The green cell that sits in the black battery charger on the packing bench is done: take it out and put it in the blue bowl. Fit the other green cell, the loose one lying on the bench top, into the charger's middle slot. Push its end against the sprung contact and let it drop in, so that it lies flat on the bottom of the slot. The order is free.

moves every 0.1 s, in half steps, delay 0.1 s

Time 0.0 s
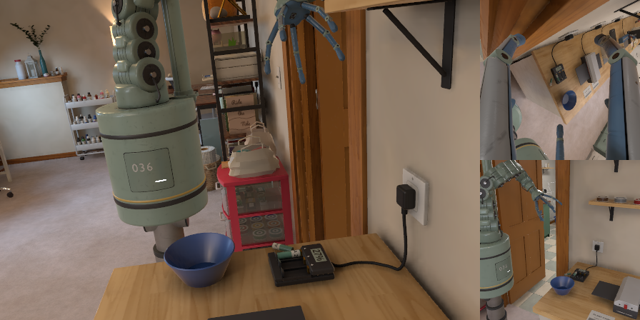C518 R538520506509573432405485471182t500400692i595469692m559581692r441581692l405469692e488444539

hold
Ri504499499l496499499
Ri515495493l485495493
Ri527491486l473491486
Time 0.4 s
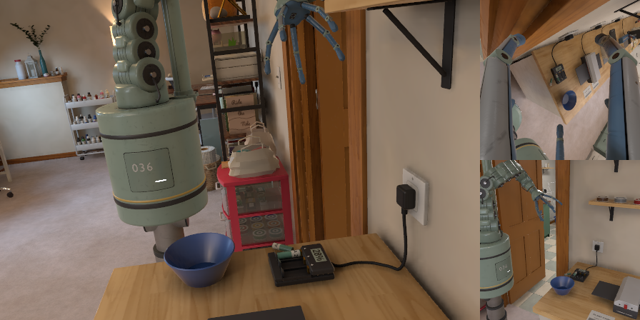C518 R538520506509573432405485471182t500400692i597468691m559581692r441581692l403468691e488444539

Ri530490483l470490483
Ri526491482l474491482
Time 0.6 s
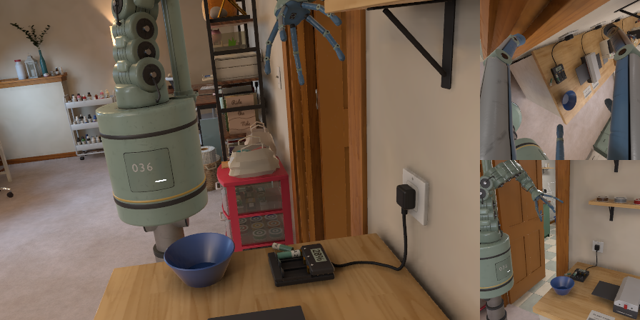C518 R538520506509573432405485471182t500400691i616462682m559581692r441581692l384462682e488444539

Ri517494487l483494487
hold
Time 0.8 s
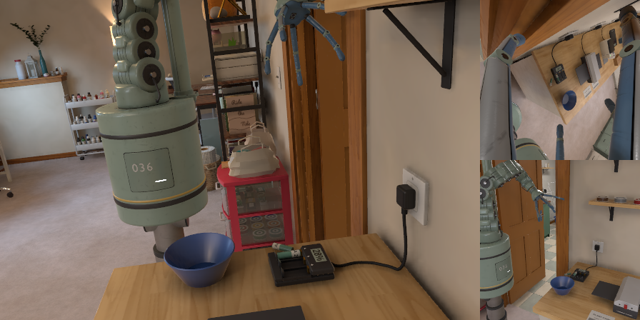C518 R538520506509573432405485471182t500400691i629458674m559581692r441581692l371458674e488444539

hold
R497502497500498502500
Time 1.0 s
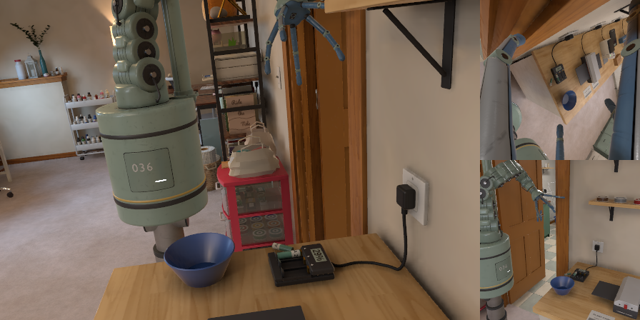C518 R538520506509573432405485471182t500400692i638455666m559581692r441581692l362455666e488444539

R483510486496484509500t500506500m497495500r503495500e483494482
R465520472492468517500t500512500m493491500r507491500e466486468
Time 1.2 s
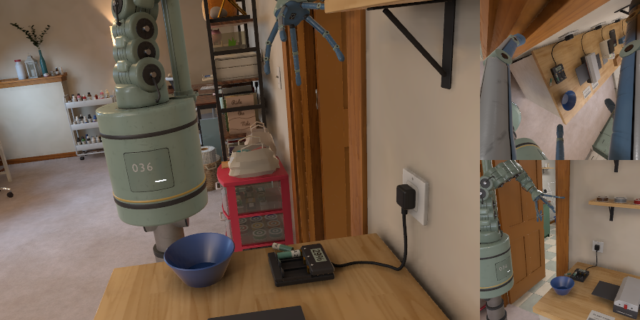C518 R538521506509573432406483469182t500400692i638455666m559581692r441581692l362455666e487444539

R454528459491456523500t500512500m493491500r507491500e449486450
R451534453495448525500t500509500m494491500r506491500e437492433
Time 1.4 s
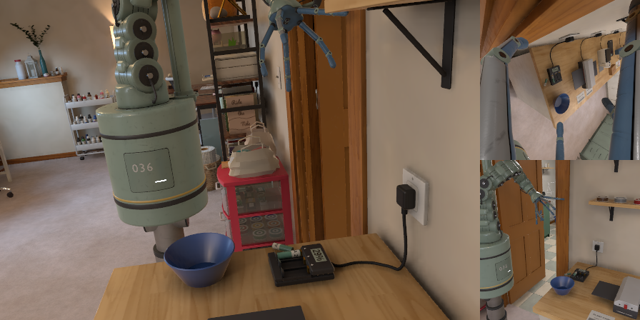C518 R535523503513571431411478460175t500406692i638455666m555576692r445576692l362455666e484443536

R454540449499446524500t500506500m494491500r506491500
R458544446504448521500t500505500m494491500r506491500
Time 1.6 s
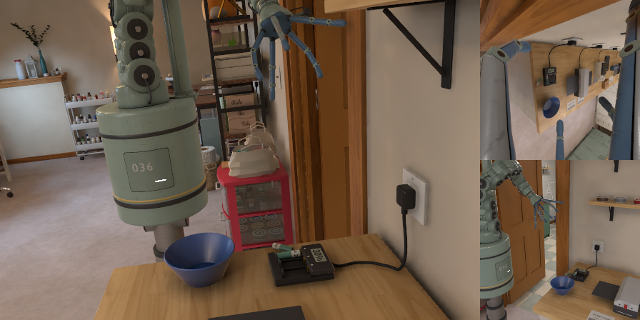C518 R530526499520570432422468445160t500414692i638455666m551570692r449570692l362455666e478442530

R465546443508456518500t500505500m494491500r506491500
R471556436511466515500t500507500m494491500r506491500
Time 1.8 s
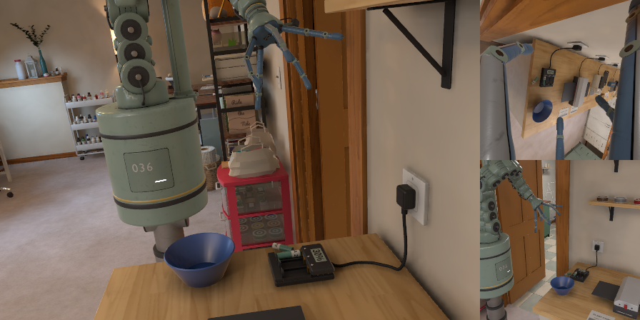C518 R525532492528573438441462429145t500418692i638455666m546563692r454563692l362455666e469443522

R476566429514472509500t500508500m494491500r506491500
R485574425518476504500t500508500m493491500r507491500
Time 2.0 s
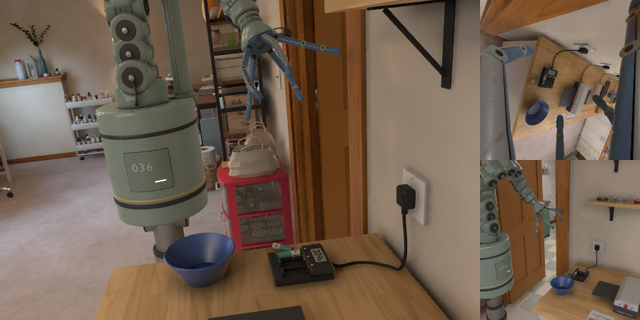C518 R522539486532576444451462421133t500423692i638455666m542557692r458557692l362455666e463444515

R493580421520478500500t500508500m493491500r507491500
R497584420523478497500t500508500m493491500r507491500
